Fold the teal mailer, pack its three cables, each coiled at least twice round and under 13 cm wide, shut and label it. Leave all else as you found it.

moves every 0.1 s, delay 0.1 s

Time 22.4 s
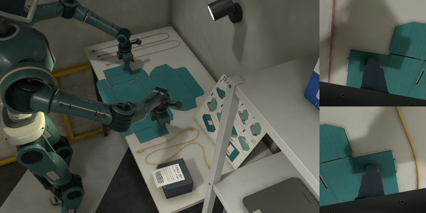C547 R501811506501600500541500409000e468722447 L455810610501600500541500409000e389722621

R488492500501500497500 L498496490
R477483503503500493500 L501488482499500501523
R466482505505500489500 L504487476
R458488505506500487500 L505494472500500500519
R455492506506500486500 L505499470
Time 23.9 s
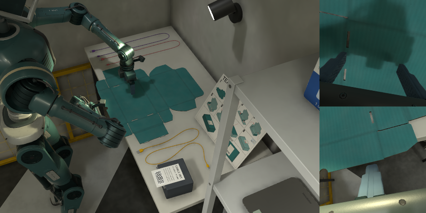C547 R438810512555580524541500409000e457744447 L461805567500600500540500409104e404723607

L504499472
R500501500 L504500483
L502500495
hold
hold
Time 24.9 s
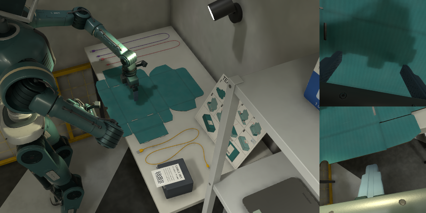C547 R438810512556579524540500409000e456745447 L464805560500600499542500409110e408724601

hold
R501503500 L500502500
R506515503 L500512500
R511526506 L500522500
R516519508e501500505 L500524500
R517505508e505494504 L500519501
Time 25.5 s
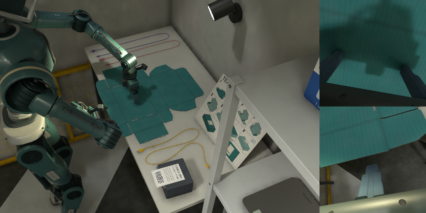C547 R442818514556579524540499409000e456746448 L465810560500600499542499409110e408727599

R513494506500499500500e506492500 L500520501501500500500
R507489503500498500500e506492497
R503486501e505493497
R502485500e505494498
R504483502
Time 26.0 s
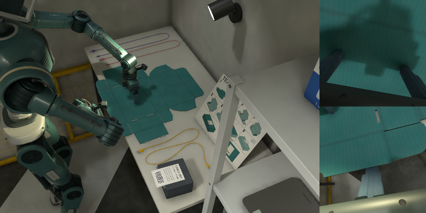C547 R444812516556579526542499409000e458742447 L465810560500600499542499409110e408727599

R507482503
R512480505499500502500
R516479507498500505500
R519482509496500508500e512478499
R522487510495500511500e512476500
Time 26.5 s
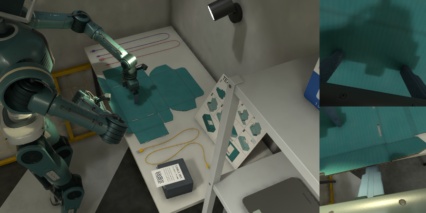C547 R449802518550584522542499409000e463735446 L465810560500600499542499409110e408727599

R524491511495500513500e511477500
R525496511494500513500
R501503500500500499500 L502502501500500501500
hold
hold
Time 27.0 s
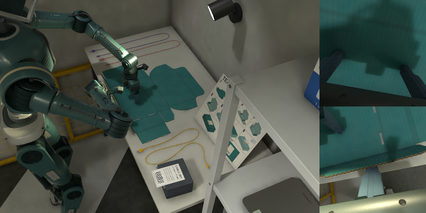C547 R453801519542589518543499410000e465731446 L466810560499600499543499410110e408727599

hold
hold
R501500501500500500540 L499508500
R500500501500500500540 L499512500
R501500501501499499540 L499513500
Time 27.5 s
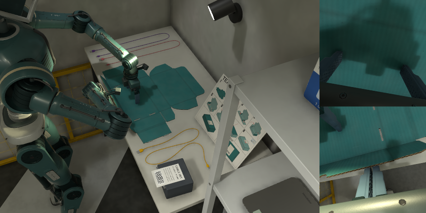C547 R453801519542589518542499409012e465730446 L466810560500600499543499410110e408727599

R502501501502499499517
R503501501501499499500
R503500502501499498487
R503500502501499498500
R503501500501499498480
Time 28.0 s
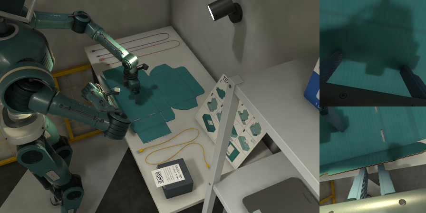C547 R453800520544587522544500410015e465731446 L466810560500600499543499410110e408727598

R504501500
R505500500501500499500
R511498503499500503500
R516497506496500507500
R521498509495500510500
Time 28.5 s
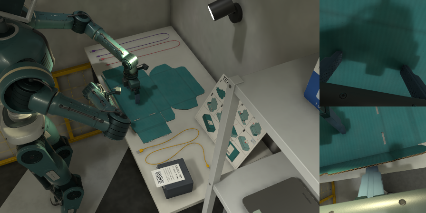C547 R456800521541589521545500411000e465729445 L466810560500600499543499410110e408727598

R523500511494500511500e507485508
R524505510494500512500e506487511
R523507511494500512500
R521512510494500512500
R519516509495501512500
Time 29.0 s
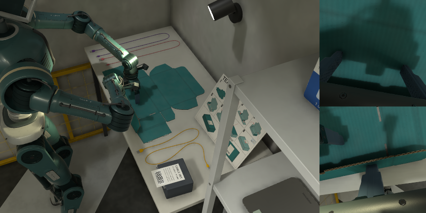C547 R466802526520597510546500411000e468723451 L466810560500600499543499410110e408727598

R515521507496501509500
R511524505
R510523504
R506517501500500500510
R498500497501500499507
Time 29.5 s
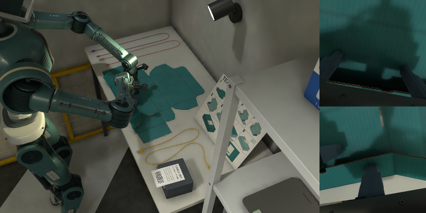C547 R469805528513599506545500411001e467725454 L466810560501600500543499410110e408728598

R490482491501500499514e503490486
R487469486499499503500e505481483
R494466481497500507514e505478482
R514476484496500509500
R533489490496500508514
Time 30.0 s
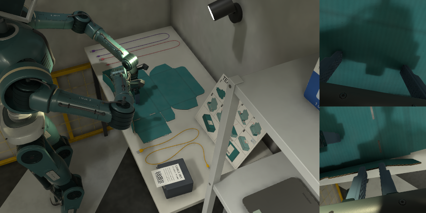C547 R467792520507600504545500411026e469717446 L466810560500600499543499410110e408728598

R544498496497500506500
R547504498498500505508
R546513502500500504500
R544522506502500502507
R543527508502500501500
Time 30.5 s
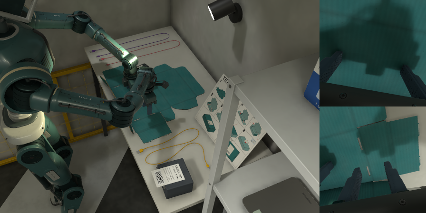C547 R491795520499600502545503411050e469718451 L466810560500600499543499410110e408727598

R543527508502500501506
R541526508503500501500
R538525508
R527518506502500500500
R512509503
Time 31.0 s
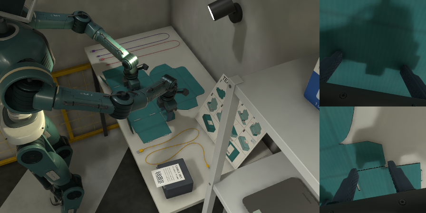C547 R510807524496600506545507411056e466726468 L466810560500600499543499410110e408727598

hold
hold
hold
hold
R501503501
R502503501
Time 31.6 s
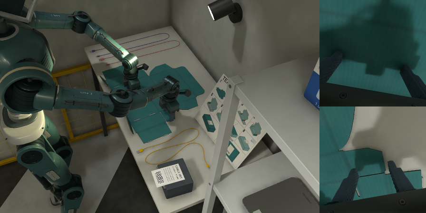C547 R511808524497600507545507411056e465727469 L466810560500600499543499410110e408727598

hold
R501502501
hold
hold
R502506501
R502509501
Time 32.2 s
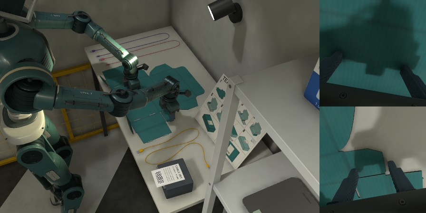C547 R511808524497600507545507411056e465727470 L466810560500600499543499410110e408727598

R502510502
R502509501
hold
R501506500500499500500
hold
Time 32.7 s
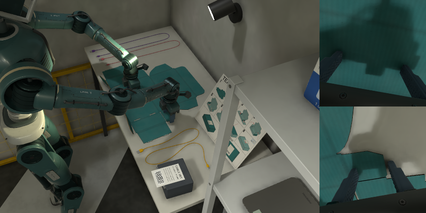C547 R511811525497600506545507411056e464728472 L466810560500600499543499410110e408727598

hold
R500504503
R499503506
R498503508
R497502509
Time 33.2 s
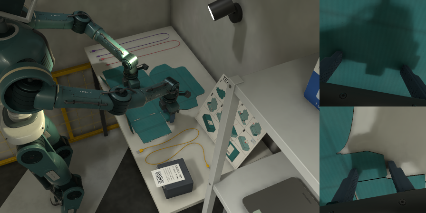C547 R511811525497600505545506411056e464728473 L466810560500600499543499410110e408727598

R498496507e502494499
R497489508502500501500
R496482509505500503500
R495480511509499505500
R494478514511499506500
